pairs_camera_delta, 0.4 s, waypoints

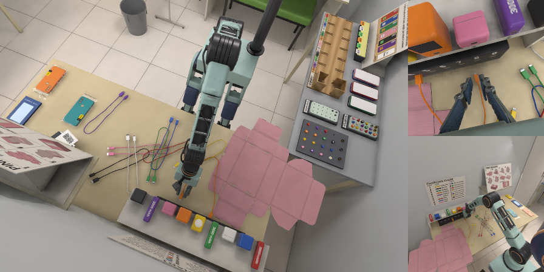R -95 247 1026, -22 65 73, -93 -36 4, 22. Base. Camera 1105, 10 -37 -92

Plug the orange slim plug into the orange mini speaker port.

position x=-4 y=+15 z=+34 rotation rx=+0.9 ry=-1.1 rz=-1.8 | base forward=+0 left=+0 turn_left=+0.0
